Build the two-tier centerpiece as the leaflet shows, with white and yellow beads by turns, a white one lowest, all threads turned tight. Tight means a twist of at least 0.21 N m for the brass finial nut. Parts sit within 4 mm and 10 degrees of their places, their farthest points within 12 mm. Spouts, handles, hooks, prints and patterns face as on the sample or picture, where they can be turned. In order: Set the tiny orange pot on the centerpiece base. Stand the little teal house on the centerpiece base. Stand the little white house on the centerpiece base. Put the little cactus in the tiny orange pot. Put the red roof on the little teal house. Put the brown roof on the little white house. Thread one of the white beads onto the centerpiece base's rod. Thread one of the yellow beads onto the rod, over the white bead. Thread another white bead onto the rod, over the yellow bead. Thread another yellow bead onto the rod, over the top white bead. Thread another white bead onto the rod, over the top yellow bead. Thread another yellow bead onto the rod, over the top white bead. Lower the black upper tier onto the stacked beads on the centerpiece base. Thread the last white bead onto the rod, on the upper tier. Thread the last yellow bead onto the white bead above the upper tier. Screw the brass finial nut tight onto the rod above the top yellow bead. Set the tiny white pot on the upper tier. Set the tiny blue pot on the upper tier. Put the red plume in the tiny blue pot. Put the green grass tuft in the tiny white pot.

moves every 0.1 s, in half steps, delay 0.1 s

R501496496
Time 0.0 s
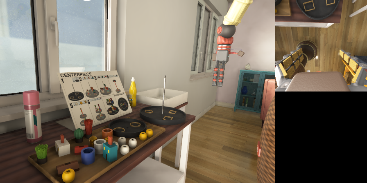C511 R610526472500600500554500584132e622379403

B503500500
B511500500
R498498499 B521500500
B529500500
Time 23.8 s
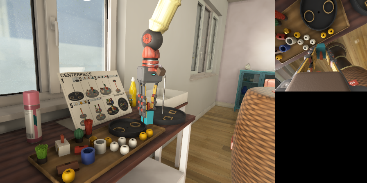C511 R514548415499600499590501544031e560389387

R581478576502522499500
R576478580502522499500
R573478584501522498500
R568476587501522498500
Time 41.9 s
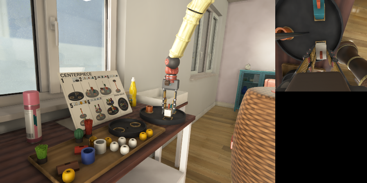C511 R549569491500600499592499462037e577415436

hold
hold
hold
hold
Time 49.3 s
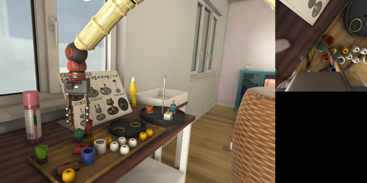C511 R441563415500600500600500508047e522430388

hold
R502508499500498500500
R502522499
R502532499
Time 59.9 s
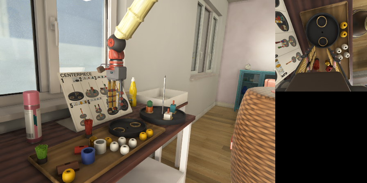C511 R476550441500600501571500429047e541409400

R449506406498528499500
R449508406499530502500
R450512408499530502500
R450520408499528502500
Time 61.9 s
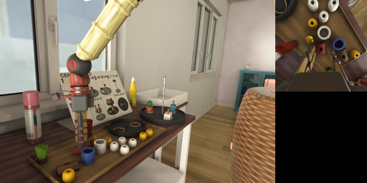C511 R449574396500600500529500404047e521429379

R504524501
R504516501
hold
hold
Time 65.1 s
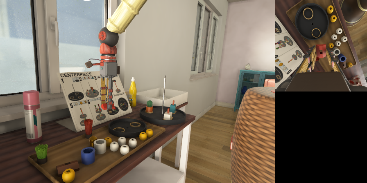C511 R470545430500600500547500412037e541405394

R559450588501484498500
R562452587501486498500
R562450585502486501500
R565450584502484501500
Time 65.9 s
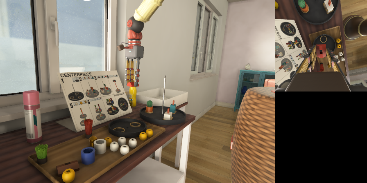C511 R496525466500600500566500425037e561394408

R573450575502486501500
R574450572502486501500
R576450570501484498500
R579450569501484498500
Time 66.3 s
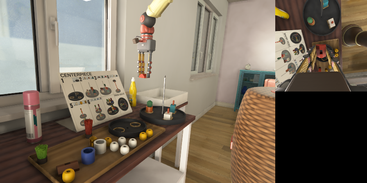C511 R510516481499600500573501432037e570391413

R579450567501484498500
R580450565502484501500
R582452565502486501500
R584460564501486498500
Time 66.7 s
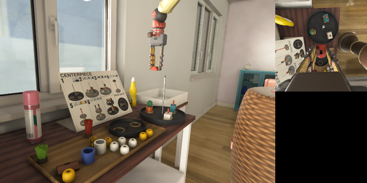C511 R527506496500600500581500441037e579388417

R584474566501484498500
R584498566501484498500
R583526562501484498500
R571556552502486499500
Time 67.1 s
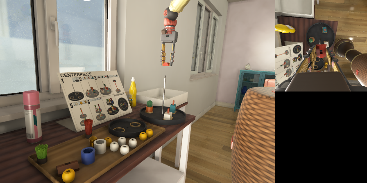C511 R545500510499600500587500451037e587389424

R555578542502490501500
R540594529502492501500
R530604518
R520608511502496499500
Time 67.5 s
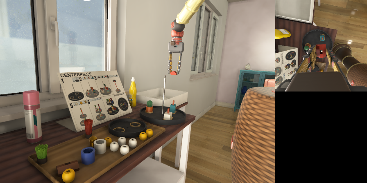C511 R559513521499600499591500459037e591398434

R513610506
R508610502
R504606499
R501584496
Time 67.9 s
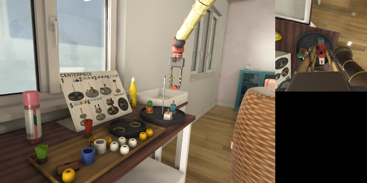C511 R563537524500600499592500461037e590410442

R500558494
R499524498
R499506496
hold
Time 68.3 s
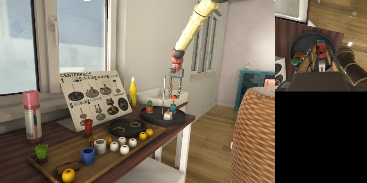C511 R563554525500600499592500461037e589418446

hold
hold
hold
R499494496
hold
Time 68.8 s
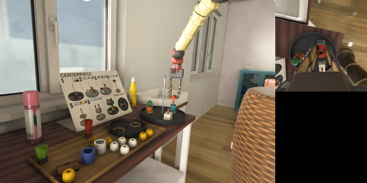C511 R563554525500600500592500461037e589418446

hold
hold
R501498496
R501502496
R499506496
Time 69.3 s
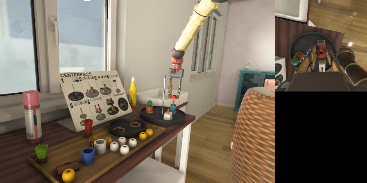C511 R563554524500600500592500461037e589418446

R499506496
R501506496
R501508496
R501508496
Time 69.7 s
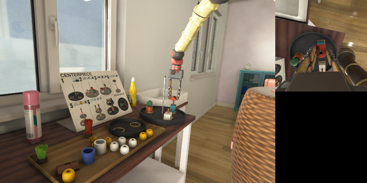C511 R563556524500600500592500461037e588419446

R501508498
R501508498
R501508496
R501508496
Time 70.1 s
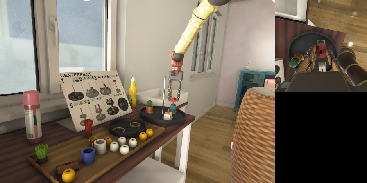C511 R563558524500600500592500461037e588421447

R501508498
R501508498
R501508496
R501508496
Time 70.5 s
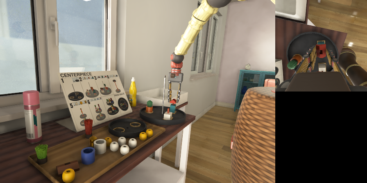C511 R563561524500600500592500461037e588423448

R501508496
R501506496
R501506496
R501504498
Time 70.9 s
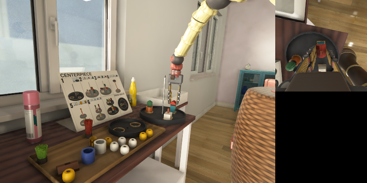C511 R563564524500600500592500461037e588424448

hold
R501496496
R501496496
R501496498
hold
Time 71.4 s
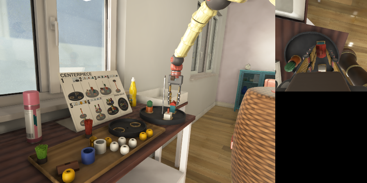C511 R563565524500600500592500461037e587425449

hold
hold
R501496498500500500509
hold
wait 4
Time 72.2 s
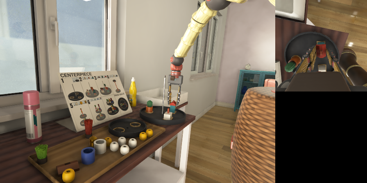C511 R563565524500600500592500461042e587425449

hold
hold
R501476496
R501450496500500500507
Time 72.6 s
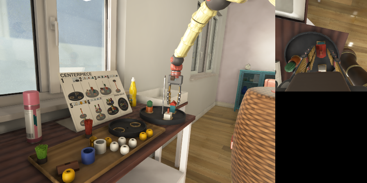C511 R563564524500600500592500461046e587425449

R501418498
R500400492
R498388491
R496386484
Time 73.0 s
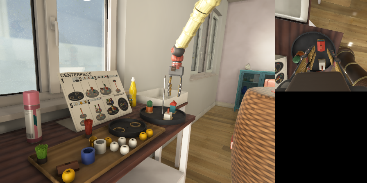C511 R563547524500600500592500461047e589415444

R493386480
R491386473498502499500
R488390461498504499500
R485396448500506500500
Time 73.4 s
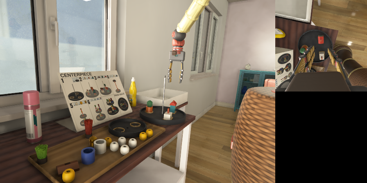C511 R561527520500600500592500461054e590401435

R479408430500506500500
R475422417498506499500
R470446405498508499500
R468470396498510499500
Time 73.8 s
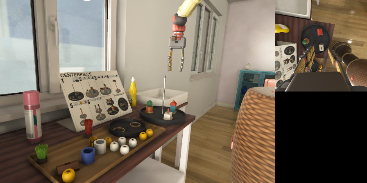C511 R556506505500600501590501456054e592387421

R465492391498510499500
R465506391498510499500
R467518392498508499500
R467524392498508501500
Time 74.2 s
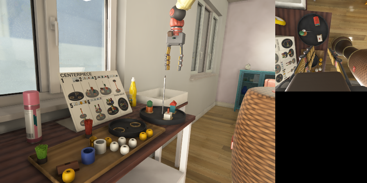C511 R549506483500600501586500450054e591378407

R464526393498510501500
R460526396498510499500
R457528397498510499500
R455528399498510501500
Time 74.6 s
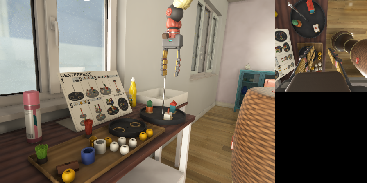C511 R540512461501600501583500444054e588376396

R450528402499508502500
R447526405499508502500
R444528406498510501500
R439528409498510501500
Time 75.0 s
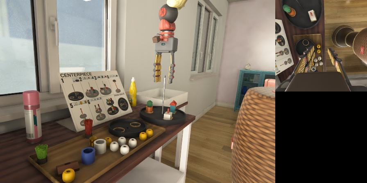C511 R530518443501600501580500439053e584375389

R435528412498510501500
R432528415499510502500
R431528417499510502500
R428526421498508501500
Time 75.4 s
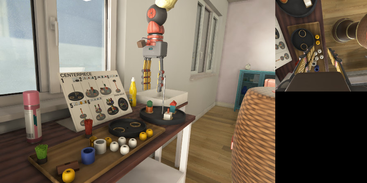C511 R514525422501600501574500433054e575378384

R425528424498508501500
R420528429499510502500
R417528432499510502500
R414526434498510501500
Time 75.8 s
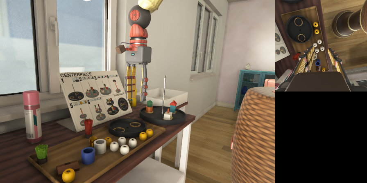C511 R497531406501600501569500428054e564383379

R416526434498508501500
R414526436499508504500
R413530437499510504500
R415534438499510502500
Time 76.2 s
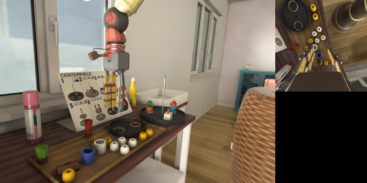C511 R479538392501600501564500423054e550391374

R419542441499508502500
R420548443499508504500
R425558447499508504500
R432568451499508502500
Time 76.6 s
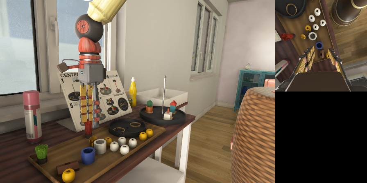C511 R461548379501600501559500419054e537402369

R448584461
R464590474499504504500
R482576489
R494552498
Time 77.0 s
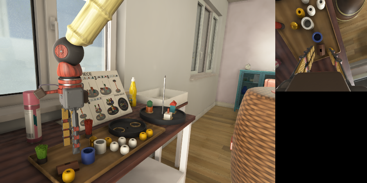C511 R451566372501600501556500417054e525419365

R501524502
R503506503
hold
hold
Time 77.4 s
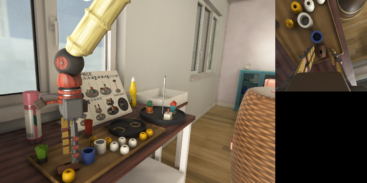C511 R450571372500600500556500417054e522424365

R502498501
hold
R503498503
hold
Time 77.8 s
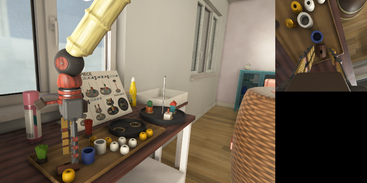C511 R450571372500600500556500417053e522424365

R505496503
hold
hold
hold
R502508499
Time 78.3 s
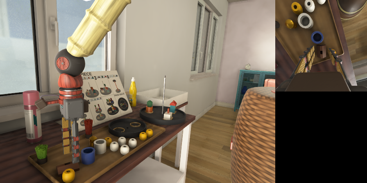C511 R451571372500600500556500417054e522424365

R502518499
R504526501
R502526501500498500500
R504526501
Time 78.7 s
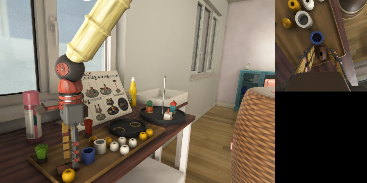C511 R451576372500600500556500417054e521427365

R504520501500500500500
R504510501
hold
hold
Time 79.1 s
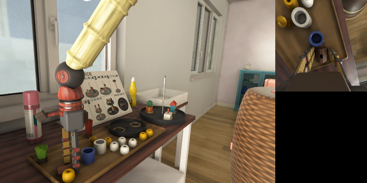C511 R451580372500600500557500418054e520431365

R502496501500500500487
R502496501
hold
hold
hold
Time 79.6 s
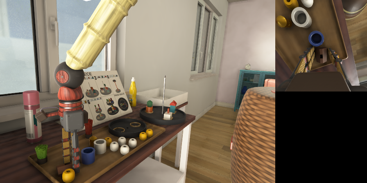C511 R451580372501600500557500418053e520431365

hold
hold
hold
hold
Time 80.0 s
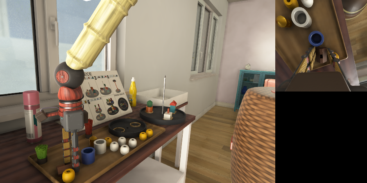C511 R451580372500600500557500418043e520431365

hold
R502476501
R504454501
R503428503
R510418509
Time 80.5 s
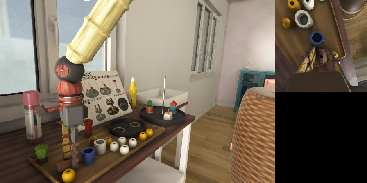C511 R451575372500600500557500417043e521428365

R525414530498496499500
R544424553498492499500
R558440571500490500500
R566458580501490498500
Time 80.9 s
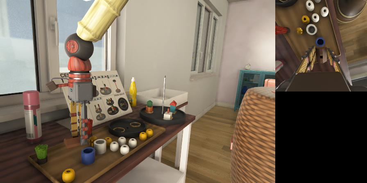C511 R455560378499600500559500419043e528414368

R570472585501488498500
R570480587501488498500
R572484588501488498500
R572486588501488498500
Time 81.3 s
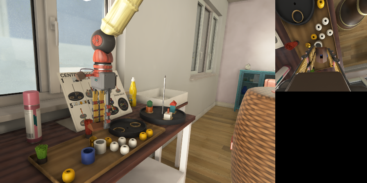C511 R471553398500600499566500425043e538405378

R572486588502488501500
R572486586502488501500
R572486586501488498500
R570486587501488498500
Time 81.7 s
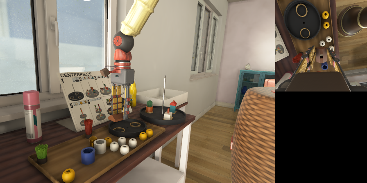C511 R486551416499600499573500431043e546400387

R570486587502488499500
R570484587502490501500
R572486588500490500500
R572486588501488498500
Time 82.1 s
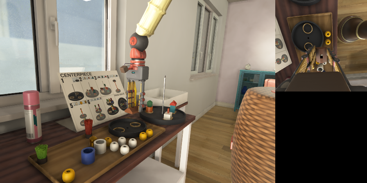C511 R501549434499600499578500437043e555397397

R570486587502488499500
R570486587502488501500
R570486587500488500500
R570486587501488498500
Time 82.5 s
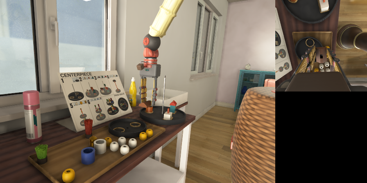C511 R516546453499600499583500445043e564396406

R570486587502488499500
R570486585502488499500
R570488585502488501500
R570492585502488501500
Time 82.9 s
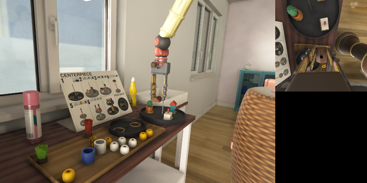C511 R531544471500600499588500452043e572396415

R568502585501490498500
R565512582501490498500
R556536569502490499500
R544554551502492499500
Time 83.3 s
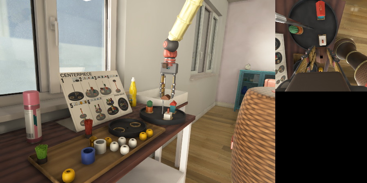C511 R546546489500600499591500459043e580399425

R524556525
R506546508
R499524498
R500506494502500501500
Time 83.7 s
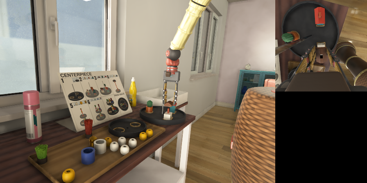C511 R550558495501600499592499462043e580408432

hold
hold
hold
hold
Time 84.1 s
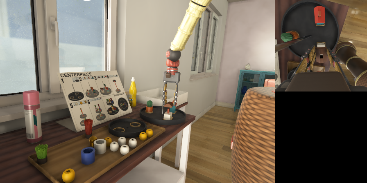C511 R550558495500600500592500462043e580409433

hold
R497496495
hold
hold
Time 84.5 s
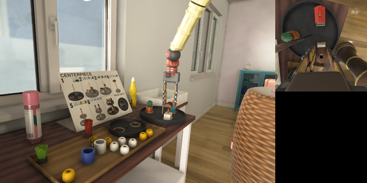C511 R550558494500600500592500462043e580409433

hold
R501498496
R501504496
R503508497
R502508499
